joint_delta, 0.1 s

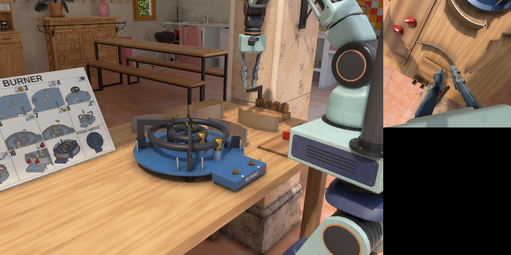R joints 4 36 -23 88 15 59 3, 544 -185 176, 1 -1 -100, 56 83 0, 22. Torso joints 378. Base. Camera -341 820 462, 73 -59 -34, -63 -78 0

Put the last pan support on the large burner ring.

R542582458368545562655500 B500500500
